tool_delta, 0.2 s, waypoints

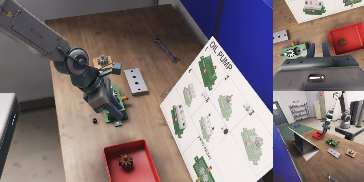R -49 721 668, 50 86 3, 9 -1 -100, 24. Camera 830, 1 69 72, 100 -1 0

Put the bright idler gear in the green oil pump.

R492381486512501481500
